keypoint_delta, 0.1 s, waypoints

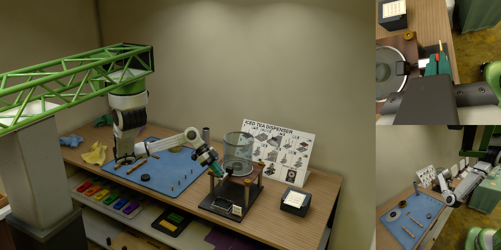R 137 850 1287, 60 71 -38, -54 0 -84, 7. Base. Camera 1073, -1 42 91, 100 2 0

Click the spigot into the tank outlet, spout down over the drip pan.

R501500512495499489502500502 B500500500
